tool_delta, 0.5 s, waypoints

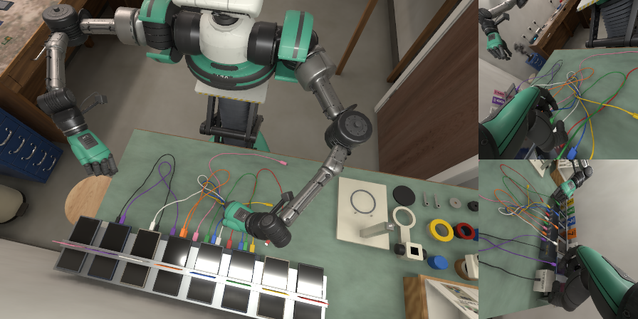R -410 675 277, -22 92 -31, 80 -1 -60, 15, tips 17 26 106, 18 68 108, 6 43 74, -10 40 66, -22 39 60. L -8 771 151, -7 100 -5, 81 3 -59, 12, tips 17 -28 107, 18 -66 108, 7 -44 75, -10 -40 66, -22 -39 59. Base. Camera 909, 0 91 42, 100 0 0

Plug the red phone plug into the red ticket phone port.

R501503498501500500501t501500500i500500500m500500500r500500499l501500500 L501503500501500500501t500500500i500500499m500500499r500500500l500500500 B501602500
